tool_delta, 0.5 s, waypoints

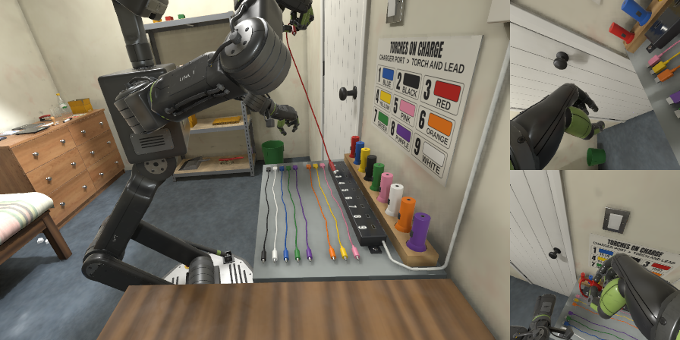R 108 -14 763, 4 86 51, 100 0 -8, 1, tips 18 34 106, 19 56 108, 6 45 64, -10 43 57, -22 42 51. L 101 327 986, 9 86 50, -97 18 -16, 11, tips 15 -28 125, 15 -65 125, 6 -43 74, -10 -40 66, -22 -39 59. Base. Camera 1241, -5 44 90, 99 11 0

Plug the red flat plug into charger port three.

R505501504500499500499t500503498i501495497m500500500r500500500l500500500 L497498504500501500499t500500500i500500500m499500500r500500500l500500499 B497493491
